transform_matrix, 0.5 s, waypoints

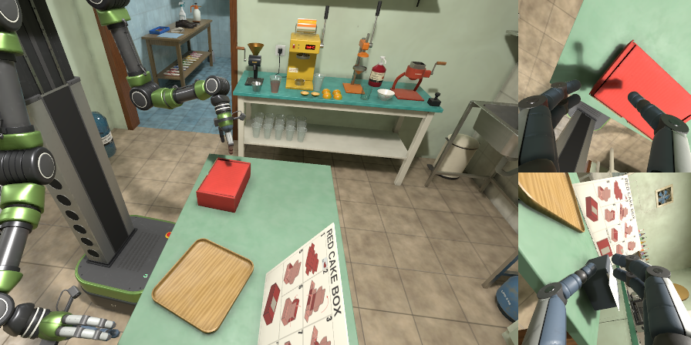R 464 -583 865, 99 13 -4, 7 -23 97, 22, tips 0 -20 145, 12 18 146, -12 19 146. L 527 139 939, 4 12 -99, 52 -85 -8, 68, tips 0 43 146, 12 -42 147, -12 -42 147. Base. Camera 822 -775 1534, -13 78 -61, 98 20 4
right matrix: -0.116 0.073 0.991 0.464 0.965 -0.228 0.130 -0.583 0.235 0.971 -0.044 0.865; gripper: 0.022; thumb: 0.000 -0.020 0.145; index: 0.012 0.018 0.146; middle: -0.012 0.019 0.146
left matrix: 0.852 0.523 0.036 0.527 0.516 -0.849 0.115 0.139 0.091 -0.080 -0.993 0.939; gripper: 0.068; thumb: 0.000 0.043 0.146; index: 0.012 -0.042 0.147; middle: -0.012 -0.042 0.147
base: 0.000 0.000 0.000

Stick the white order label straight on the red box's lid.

right matrix: -0.035 0.208 0.978 0.475 0.999 0.008 0.034 -0.673 0.000 0.978 -0.208 0.868; index: 0.012 0.019 0.147
left matrix: 0.852 0.523 0.036 0.527 0.516 -0.849 0.115 0.139 0.091 -0.079 -0.993 0.939
